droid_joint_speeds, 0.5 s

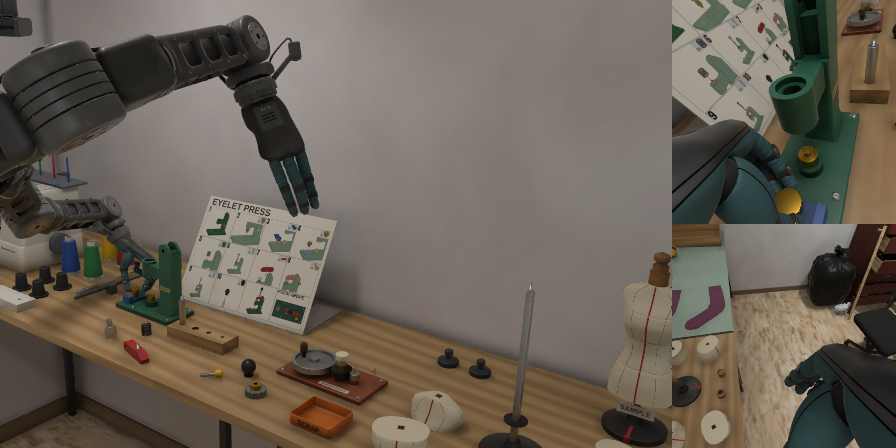R joints 122 11 -99 78 -85 97 -34, 578 12 526, 25 40 -88, 28 -90 -33, 96, tips 15 -12 123, 21 106 124, 4 106 125, -13 107 122. L joints -21 50 54 40 81 -81 -68, 171 774 48, -8 -29 -95, -99 -5 10, 22, tips 17 -27 125, 25 -64 126, 6 -65 125, -10 -43 56. Torso joints 415. Base. Camera 543 -1082 784, 8 96 -28, 100 -8 3

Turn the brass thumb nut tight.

[0.00, 0.00, 0.00, 0.00, 0.00, 0.00, 0.00, 0.00, 0.000, 0.000, 0.000, 0.000, 0.000, 0.000, 0.000, 0.000, 0.000, 0.000, 0.000, 0.000, -0.26, -0.73, 0.35, 1.16, -0.74, 0.68, 1.94, 0.72, 0.000, 0.006, 0.000, 0.000, -0.008, 0.000, 0.000, -0.007, 0.000, 0.000, 0.002, 0.003, 0.001, 0.000, 0.000, 0.000]
